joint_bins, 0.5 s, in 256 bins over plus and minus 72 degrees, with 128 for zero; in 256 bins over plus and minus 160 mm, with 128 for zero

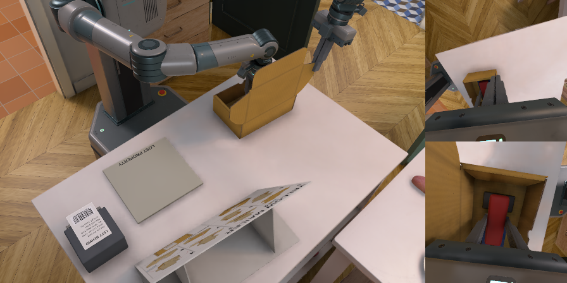R joints 99 3 -97 73 100 -86 -12, 649 74 36, 0 -1 -100, -99 15 0, 51. L joints 104 27 -86 53 106 -101 -69, 754 232 183, -3 -21 -98, 99 -15 0, 2. Torso joints 554. Base. Camera 1187 -677 1021, -42 43 -80, 69 72 3

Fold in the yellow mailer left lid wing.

128 128 128 129 128 128 128 135 128 128 128 128 128 128 128 0 128 128 128 128
